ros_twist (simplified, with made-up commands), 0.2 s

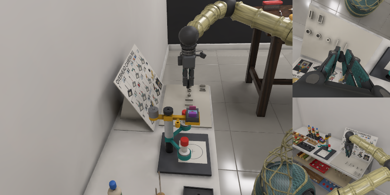R 697 -81 924, 0 -1 -100, -8 100 -1, 18. Camera 706 971 1529, 16 -82 -55, -99 -14 -8

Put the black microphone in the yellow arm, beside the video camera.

twist: {linear: {x: 0.020, y: 0.219, z: 0.090}, angular: {x: -0.01, y: -0.01, z: 0.18}}
gripper: {position: 0.012}
